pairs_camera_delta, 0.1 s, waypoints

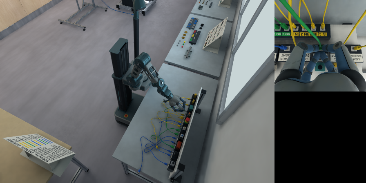R 392 148 1396, 72 64 28, 69 -70 -19, 7, tips 0 -18 156, 20 0 156, 0 8 151, -9 0 152. Base. Camera 1385, -1 -59 -81

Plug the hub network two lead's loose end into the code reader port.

position x=+2 y=+1 z=-1 rotation rx=-0.1 ry=+0.0 rz=+0.0 grip=-7 thumb thumb_x=+0 thumb_y=+26 thumb_z=-17 index index_x=-40 index_y=-1 index_z=-30 middle middle_x=+0 middle_y=-29 middle_z=-24 ring ring_x=+29 ring_y=+0 ring_z=-24 | base forward=+0 left=+0 turn_left=+0.1
